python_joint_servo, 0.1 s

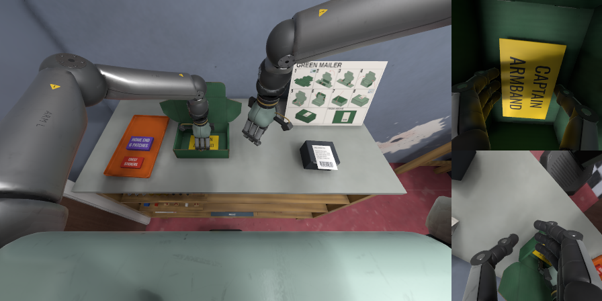R joints 128 22 -128 114 -57 23 42, 482 -116 1019, 0 0 -100, -71 71 -1, 26, tips 0 -23 145, 23 21 146, 0 21 146, -23 21 147. L joints 93 16 -118 79 -64 8 -25, 575 102 840, -1 0 -100, 100 0 -1, 92, tips 0 56 145, 23 -54 147, 0 -54 147, -23 -54 146. Torso joints 753. Base. Head 0 57. Camera 126 0 1466, 54 0 -84, 0 -100 0
right.servo_j([2.231, 0.382, -2.231, 1.990, -0.987, 0.399, 0.737])
right.gripper.move(0.026)
right.move_thumb(0.000, -0.023, 0.145)
right.move_index(0.023, 0.021, 0.146)
right.move_middle(0.000, 0.021, 0.146)
right.move_ring(-0.023, 0.021, 0.147)
left.servo_j([1.628, 0.274, -2.067, 1.386, -1.109, 0.140, -0.437])
left.gripper.move(0.092)
left.move_thumb(0.000, 0.056, 0.145)
left.move_index(0.023, -0.054, 0.147)
left.move_middle(0.000, -0.054, 0.147)
left.move_ring(-0.023, -0.054, 0.146)
torso.move(0.753)
base.move(0.000, 0.000, 0.000)
head.move(0.000, 0.994)

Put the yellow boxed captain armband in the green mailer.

right.move_index(0.023, 0.020, 0.146)
right.move_middle(0.000, 0.020, 0.146)
left.servo_j([1.627, 0.277, -2.068, 1.394, -1.107, 0.132, -0.433])
left.gripper.move(0.095)
left.move_index(0.023, -0.055, 0.147)
left.move_middle(0.000, -0.057, 0.147)
left.move_ring(-0.023, -0.056, 0.146)
